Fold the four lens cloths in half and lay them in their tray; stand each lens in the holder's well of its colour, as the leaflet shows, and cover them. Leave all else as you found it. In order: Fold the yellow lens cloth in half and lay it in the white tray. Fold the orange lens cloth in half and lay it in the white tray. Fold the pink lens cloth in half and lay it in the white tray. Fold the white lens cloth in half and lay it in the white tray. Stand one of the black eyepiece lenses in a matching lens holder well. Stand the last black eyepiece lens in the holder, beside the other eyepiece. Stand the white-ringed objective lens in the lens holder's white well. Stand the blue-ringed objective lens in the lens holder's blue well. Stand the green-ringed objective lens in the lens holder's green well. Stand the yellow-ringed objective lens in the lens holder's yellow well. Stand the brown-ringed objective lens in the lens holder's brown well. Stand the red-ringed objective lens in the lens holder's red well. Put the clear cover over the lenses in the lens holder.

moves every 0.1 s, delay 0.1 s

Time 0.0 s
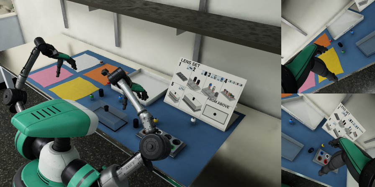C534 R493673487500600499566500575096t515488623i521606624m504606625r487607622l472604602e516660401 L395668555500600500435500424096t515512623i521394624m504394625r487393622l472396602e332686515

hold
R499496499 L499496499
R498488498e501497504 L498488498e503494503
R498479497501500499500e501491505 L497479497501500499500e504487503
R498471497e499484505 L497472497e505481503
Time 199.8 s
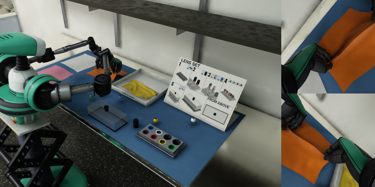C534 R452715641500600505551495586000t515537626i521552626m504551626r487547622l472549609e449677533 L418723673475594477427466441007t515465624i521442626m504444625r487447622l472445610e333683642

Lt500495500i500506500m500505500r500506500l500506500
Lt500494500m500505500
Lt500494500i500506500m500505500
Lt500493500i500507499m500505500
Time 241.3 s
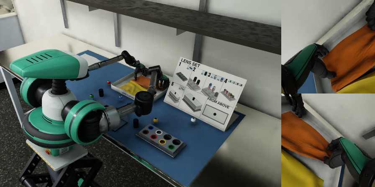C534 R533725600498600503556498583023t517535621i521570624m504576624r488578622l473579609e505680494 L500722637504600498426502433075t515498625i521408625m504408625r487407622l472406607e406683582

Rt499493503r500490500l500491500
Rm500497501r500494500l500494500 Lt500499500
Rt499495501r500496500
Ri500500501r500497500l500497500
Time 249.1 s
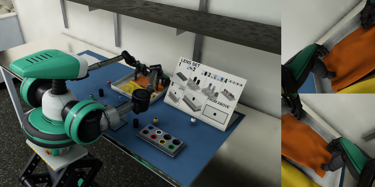C534 R534724603498600503556499583059t515509625i521583626m504584625r488581622l472583609e501679499 L500722637504600498426502433075t515498625i521408625m504408625r487407622l472406607e406683582

Rt500501500m500498500r500497500l500497500
R500501500502500499500
R499501499
R499501499502500498500t500501500m500501500r500502500l500502500
R499501499502500499500m500501500r500505500l500506500
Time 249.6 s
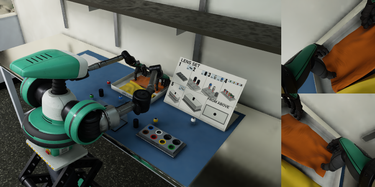C534 R534724603499600505556497583058t515510625i521583626m504583625r488578622l472580609e503679497 L500723637504600498426502433076t515499624i521408625m504408625r487407622l472406607e406683582

R499501498502500499500r500505500
R499501498t500501500r500500499l501500500
R499501498t500505500i500497500m500498500r500495500l501494500
R499502498t500503500m500497500r500498500l500497500
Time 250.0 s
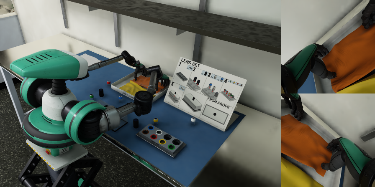C534 R533724602500600507556494583056t515512625i521583626m504583625r488582621l473584609e505679495 L500723637504600498426502433076t515499624i521408625m504408625r487407622l472406607e406683582

R499502498t500503500i500499500m500499500r500497500l500497500
R499502498t500499500i500499500m500499500r500499500l500499500
Rt500501500r500497500l500498500
R499502499t500505500i500497500m500498500r500497500l500497500
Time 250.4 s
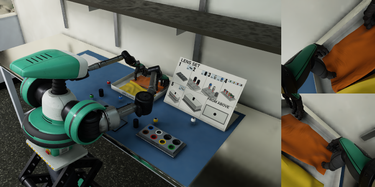C534 R533724601500600507556494583051t515515624i521580626m504581625r488578621l473580609e506680494 L500723637504600498426502433076t515499624i521408625m504408625r487407622l472406607e406683582

R500502500498500501500t500507499i500496499m500497499r500497500
R501502500497500502500i500496499r500497500l500497500 Lt500499500
R501502501496500502500t500505500i500496500m500497500r500497500l500497500
R500501501496500501500t500501500i500498500r500497500l500497500
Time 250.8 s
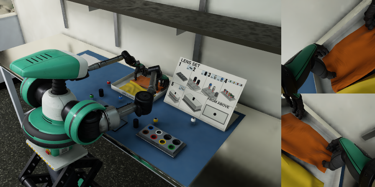C534 R533724601498600504556498583041t515521624i521576625m504579624r488574621l473576609e504679496 L500723637504600498426502433076t515499624i521408625m504408625r487407622l472406607e406683582

hold
R500501501m500498500r500497500l500497500
Rt500499500
hold
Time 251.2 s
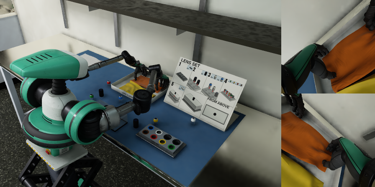C534 R532724601498600501556500583039t515521624i521574625m504576625r488570621l472572609e503679497 L501723637504600498426502433076t515499624i521408625m504408625r487407622l472406607e406683582

hold
R500501500t500499500r500501500l500501500 Lt500499500
Rt500498501i500501501r500504500l500504500
R499502499500500499500t500493501i500506501m500504501r500510500l500510500
R498502498t500497500i500502500m500500501r500505500l500505500
R498502497t500492500i500507500m500506501r500508500l500506500 Lt500499501
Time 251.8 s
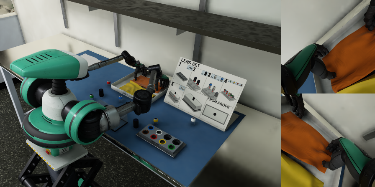C534 R532724601499600501556499583046t515517624i521578625m504578625r488578621l472580609e504679496 L500723637504600498426502433076t515499624i521408625m504408625r487407622l472406607e406683582

R499502497t500497500i500501500m500501500r500501500l500501500
R499502497t500492500i500505500m500507500r500505500l500506500
R499502498t500495500i501500500m500504500r500501500l500502500
R499502498t500490500i500505500m499509500r500506500l500506500
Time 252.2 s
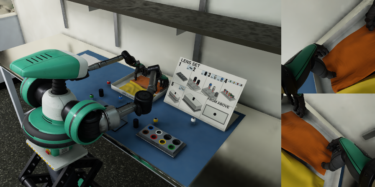C534 R531724600499600501556500583057t515510624i521582626m504583625r488582622l472584609e505679495 L500722637504600498426502433075t515498625i521408625m504408625r487407622l472406607e406683582

R499502498t500494500i500501500m499505500r500502500
R498502498t500490499i500506500m500510500r500506500l501503500
R498502498t500493499i500503500r500503500l501501500 Lt500500499
R499502497t500488499i500508500m500512500r500508500l500506498
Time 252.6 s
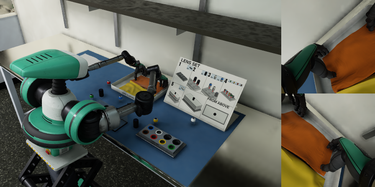C534 R531725599499600501556500583072t515501624i521587626m504591625r487587622l473589609e506679494 L500723637504600498426502433076t515499624i521408625m504408625r487407622l472406607e406683582

R499501497t500493500i500504500m500508500r500504500l500504499
R499501498t500492499i500508499m500512499r500508500l500507497
R498501498t500501501i500505500m500507500r500504500l500504498
R498501498t500500501i500506500m500508500r500506500l500505498
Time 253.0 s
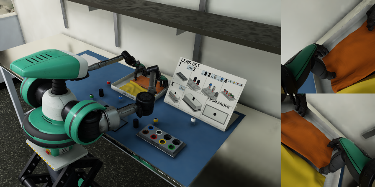C534 R530725598499600501556499583090t515494623i521595625m504602624r487595622l473596607e507679492 L501723637504600498426502433076t515499624i521408625m504408625r487407622l472406607e406683582

R499501497t500502501m500504500 Lt501499501
R499501498t500498500i500504500m500504500r500505500l500503498
R499501498m500502500
Rm500499500
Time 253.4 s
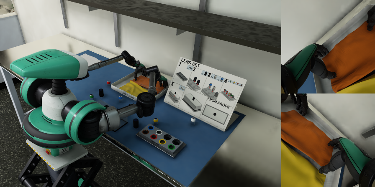C534 R529725597499600501556499583096t515493624i521600625m504607624r487601622l473597606e508679491 L500722637504600498426502433076t515499625i521408625m504408625r487407622l472406607e406683582

Rm500497500
Rm500496501
Rm500495501
Rm500495501
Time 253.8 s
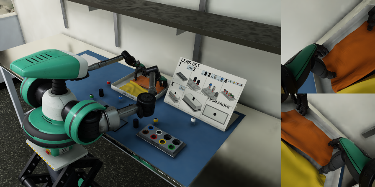C534 R529725597499600502556499583095t515493624i521600625m504605625r487601622l473597606e508679491 L500722637504600498426502433076t515499625i521408625m504408625r487407622l472406607e406683582

Rm500495501 Lt500499500
Rm501495501
hold
Rm500495501
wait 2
R501501501498500502500m500497500 L501502503502500498500
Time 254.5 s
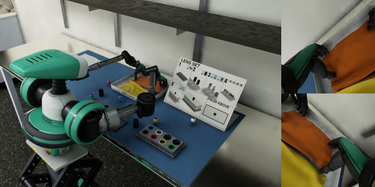C534 R529725597499600502556499583092t515493624i521600625m504600626r487601622l473597606e508679491 L500722637504600498426502433076t515499624i521408625m504408625r487407622l472406607e406683582

R502500502497500502500 L502501504503500497500
R503501503 L503501505503500497500
R503501504499500501500 L504502505
R503501504 L504503505t500497500
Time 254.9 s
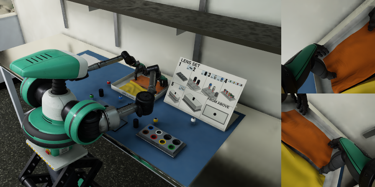C534 R530724598498600499556502583091t515493624i521600625m504597625r487601622l473597606e506679493 L501722638507600501426506433077t515500624i521408625m504408625r487407622l472406607e405684582

R503502503m500501500 L504503504
R502502502m500502500 L503503503t500496500
Rm499503500 Lt500495500
R501501501m499504501
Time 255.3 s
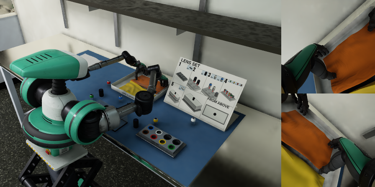C534 R531724598497600500556502583091t515493624i521600625m504598625r487601622l473597606e506679494 L502722639507600501426506433077t515500624i521408625m504408625r487407622l472406607e408683580

hold
Rm500503500 Lt501496501
Rm500502500
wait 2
R500498501t500501500i500499500m501500500 L501500502
R500495501t500502500i500498500m500498500r500498500l499502499 L501496502500500500500t501496501i500501500m500501500r500501500l500501500
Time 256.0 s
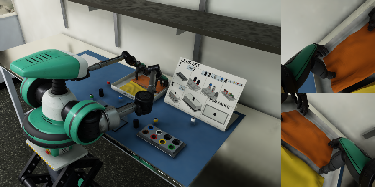C534 R531724598497600499556502583092t515493624i521600625m504601625r487601622l473597606e505678494 L502722639507600501426506433075t515498624i521408625m504408625r487407622l472406607e408683580

R500491501500500500500t500505501m500499500r500495500l499499501 L501492501
R500487500501500499500t500503500i500499500m500498500r500499500l499501500 L500487500t500499500i500502500m500502500r500502500l500501500
R499485499t500504501i500498500r500496500l500499500 L498485499t500498500m500501500r500505500l500504502
R499485498502500499500t500511501i500494501m500497500r500496500 L498484498t499502499i500502500m500502500r500502500l500502501
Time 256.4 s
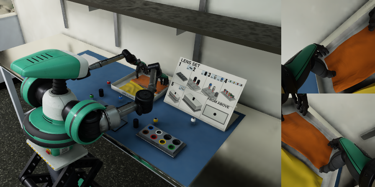C534 R531720599498600500556501583086t515497625i521598626m504599625r487598622l472596607e506677494 L502718640507600501426506433070t516495625i521410625m504409625r487410622l472408608e408681580

R499485498t500502500i500496500m500496500r500497500 L497486496t499498500i500502500r500504500l500504501
R499485497t500500499i500497500m500495500r500496500l499500500 L496486494t500490500i499507500m500504500r500502500l500502500
R496486494501499500500t500499499i500498499m500495500r500496500l499500500 L493487489t500498500i500503500l500501500
R494487490t500502500i500497500m500495500r500495500l499498501 L489487484500501500500t500492500i500505500m500503500r500504500l500503500
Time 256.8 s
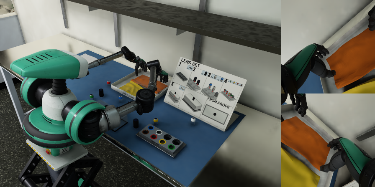C534 R530714597499600502555499583077t515501625i521592626m504594625r487592622l473591609e507674492 L501712637507600501426506433060t515489625i521415625m504413625r487413622l473412609e404680583

R492487485501499499500t500504500i500496500m500495500r500495500l500497501 L485488479t500501499i500502500m500502500r500502500e473504516
R491487483501498499500t500506500i500493500m500493500r500495500l500496500 L483488475500502501500t500497500i500505500m500505500r500505500l500505500
R490489482501498499500t500509500i500491500m500495500r500495500 L482490472500502501500i500504500m500505500r500505500
R489490481501498500500t500510500i500495500m500493500r500495500l500497500 L482492470500502501500t500496500i500505500m500505500r500505500l500505500
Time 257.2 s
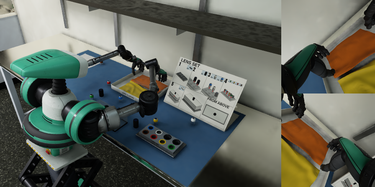C534 R527709591500600504554497584063t515508625i521585626m504586625r488586622l473586609e512673484 L495708627507600501424506435054t515487625i521419625m504417625r487418622l473417609e392683589

R489492481t500509500i500495500r500495500l500496500 L482493471t500496500i500504500m500505500r500505500l500504500
R490493482500498500500t500504500i500495500m500493500r500495500l500495500 L483495472500502501500t500496500i500505500m500505500r500505500l500505500
R491495485t500503500m500495500r500495500 L485496476t500496500m500505500
R493497487500499500500t500503500i500495500m500495500r500495500l499496500 L488498481t500495500i500503500m500501500
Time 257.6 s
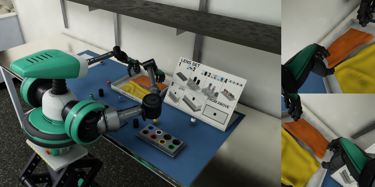C534 R522706584501600505552496585047t515516625i521578626m504578625r488579622l473580609e516672477 L487706615506600502423506436042t515482625i521425625m504424625r487424622l473423609e384685592

R496498492t500504500i500496500m500495500r500496500 L493499489t501486497i500508498m500504499
Rt500507499i500495500m500497500r500497500l500497500 Lt500498500i500502500m500501500
R500500500500499501500t500501500i500499500 Lt499503500i500498500m500501500
R500500501 L500500500500501500500t499507501
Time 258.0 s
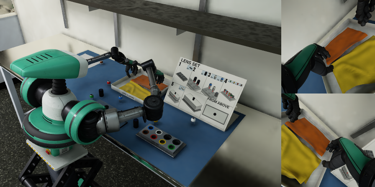C534 R522706582500600505551496586038t515521624i521574626m504575625r488575622l472577609e516673475 L486706614506600501423505436035t515477624i521428625m504425625r487425622l473423609e382685592

Rt500498500i500501500
L500499499
hold
hold
L500499500
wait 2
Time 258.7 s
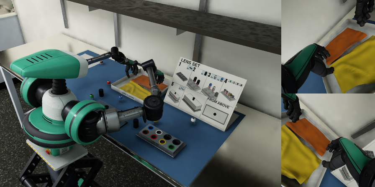C534 R522706582500600505551496586040t515519624i521574626m504575625r488575622l473577609e516673475 L486706613506600502422506437040t515481624i521426625m504425625r487425622l473423609e382685592

hold
B500501500
B498503500
B497507500
B495512500
B493517500
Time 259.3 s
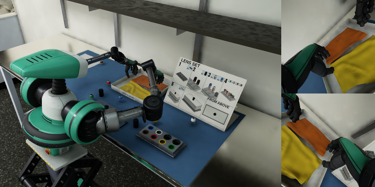C534 R520706583499600505551496586040t515519624i521574626m504575625r488575622l473577609e514673476 L485706614506600502422505437040t515481624i521426625m504425625r487425622l473423609e379685593

B490521500
B489524500
L499499499 B488528500
B486532500
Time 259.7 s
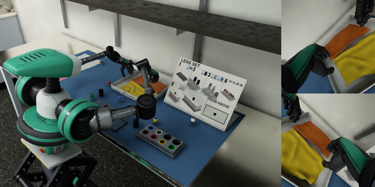C534 R511706586500600505551496586040t515519624i521574626m504575625r488575622l473577609e504673479 L475706617506600502422506437040t515481624i521426625m504425625r487425622l473423609e370685596

B484536500
B483539500
B482542500
B480545500
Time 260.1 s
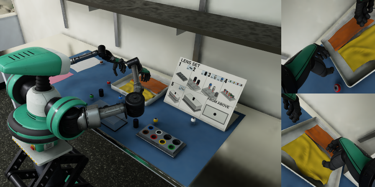C534 R493706591500600505551496586040t515519624i521574626m504575625r488575622l473577609e488673484 L458706622506600502422506437040t515481624i521426625m504425625r487425622l473423609e354685601

B478548500
B478551500
B477553500
B476555500
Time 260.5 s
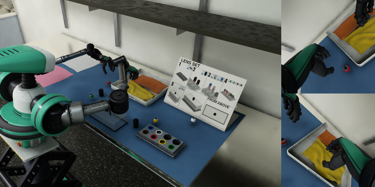C534 R472706598500600505551496586040t515519624i521574626m504575625r488575622l473577609e467673490 L437706629506600502422506437040t515481624i521426625m504425625r487425622l473423609e333685608

B475556500
B475557500
B474558500
B473560500
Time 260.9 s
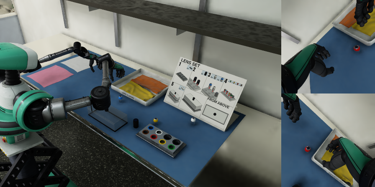C534 R452706604500600505551496586040t515519624i521574626m504575625r488575622l473577609e443673497 L416706635506600502422506437040t515481624i521426625m504425625r487425622l473423609e309685615

B473560500
B473560500
B474560500
B474560500
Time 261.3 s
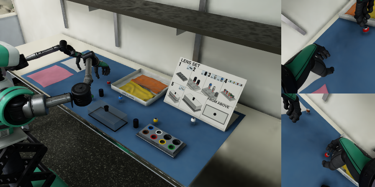C534 R426706612500600505551496586040t515519624i521574626m504575625r488575622l473577609e418673505 L390706643506600502422506437040t515481624i521426625m504425625r487425622l473423609e283685623

B474559500
B474557501
B475556500
B476554500
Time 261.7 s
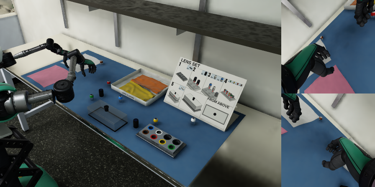C534 R401706620500600505551496586040t515519624i521574626m504575625r488575622l473577609e393673513 L366706650506600502423506437040t515481624i521426625m504425625r487425622l473423609e259685630

B477553500
B478550501
B479548500
B480545500
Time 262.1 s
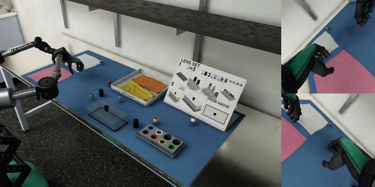C534 R377706627500600505551496586040t515519624i521574626m504575625r488575622l473577609e372673519 L341706658506600501423506437040t515481624i521426625m504425625r487425622l473423609e237685637

B481542500
B483539500
B485535500
B486532500
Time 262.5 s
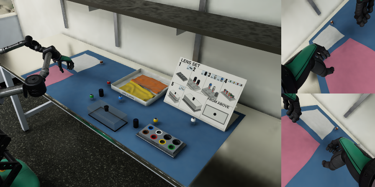C534 R362706632500600505551496586040t515519624i521574626m504575625r488575622l473577609e355673525 L326706662506600502423506437040t515481624i521426625m504425625r487425622l473423609e221685642

B487528500
B489524500
B492520500
B493516500
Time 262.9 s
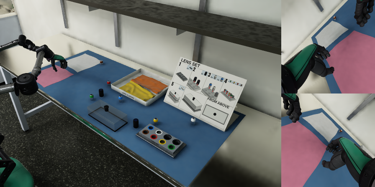C534 R351706635500600505551496586040t515519624i521574626m504575625r488575622l473577609e345673528 L315706666506600502423506437040t515481624i521426625m504425625r487425622l473423609e210685645

B495512500
B497507500
hold
hold
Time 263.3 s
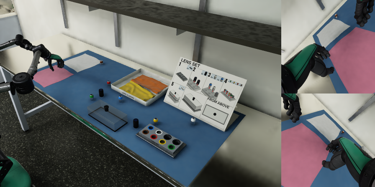C534 R346706637500600505551496586040t515519624i521574626m504575625r488575622l473577609e341673529 L310706667506600501423506437040t515481624i521426625m504425625r487425622l473423609e207685646

hold
R501506499 L501505499
R501512498 L501511499
R502519497 L502518498501500500500
